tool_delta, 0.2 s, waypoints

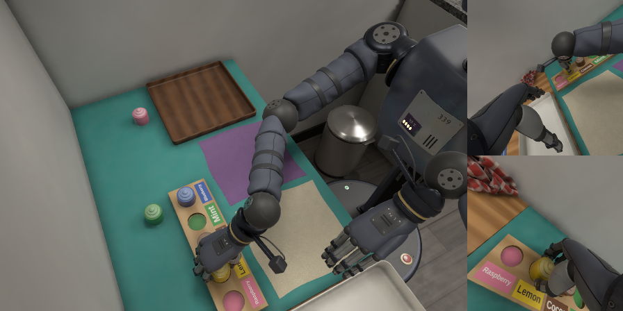R -28 788 222, 0 100 0, -90 0 -44, 42, tips 15 18 124, 21 75 125, 4 75 125, -13 69 122, -27 71 109. L 233 619 225, 0 100 0, 88 0 47, 96, tips 15 12 123, 21 -106 124, 4 -106 125, -13 -107 122, -28 -104 102. Base. Camera 837, 0 82 57, 100 0 0

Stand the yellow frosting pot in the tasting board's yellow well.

R500500510500500500485t501511498i499492499m500497499r500500500l500500500 L501500500 B500500501
